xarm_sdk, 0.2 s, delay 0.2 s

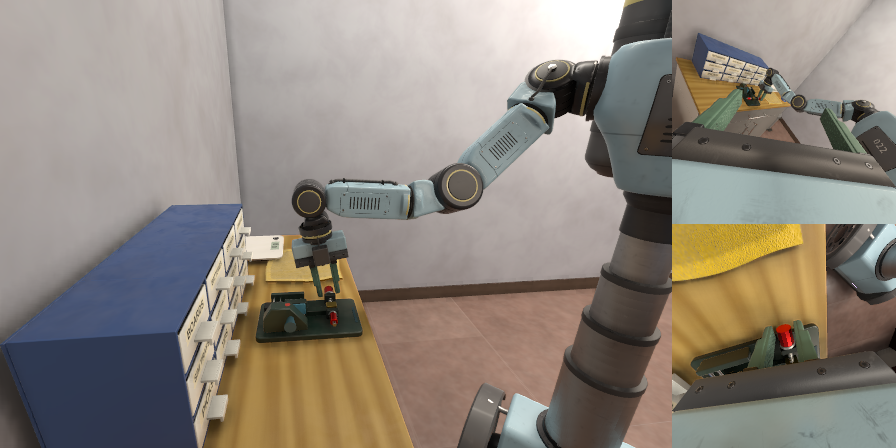R 436 -532 850, -10 16 -98, -69 70 18, 27. L 494 111 1247, -4 -100 -7, -92 1 39, 110. Camera 929 -132 1226, -75 -58 -33, -61 79 1
right.set_servo_cartesian([436.5, -531.8, 850.4, 169.5, 2.5, -135.5])
right.set_gripper_position(211)
left.set_servo_cartesian([493.9, 111.5, 1247.1, 100.1, -66.5, -11.8])
left.set_gripper_position(850)

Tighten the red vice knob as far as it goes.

right.set_servo_cartesian([436.3, -530.3, 850.8, 162.7, 2.7, -135.5])
right.set_gripper_position(180)
left.set_servo_cartesian([493.7, 111.4, 1247.2, 100.1, -66.5, -11.9])
